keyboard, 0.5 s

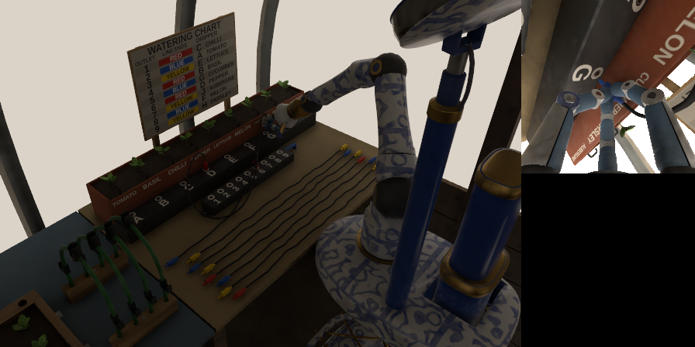R 19 935 1487, -54 66 52, -49 -75 44, 2, tips 0 -3 143, 12 5 145, -9 4 146. Base. Camera 1037, -1 62 79, 100 1 0

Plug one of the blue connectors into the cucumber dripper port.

> a1 f2 k1 j1 z2
